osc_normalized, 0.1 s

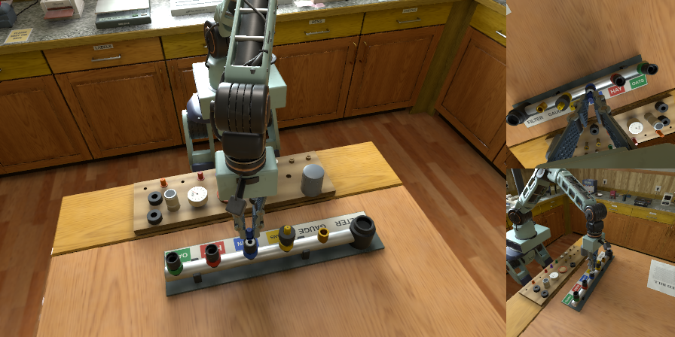R 595 -67 141, 0 0 -100, -12 -99 0, 13. Base. Camera 976 -139 694, -69 15 -71, 23 97 -2

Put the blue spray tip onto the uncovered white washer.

[-0.001, 0.000, -0.022, 0.000, 0.000, 0.000, 0.87, 0.000, 0.000, 0.000]
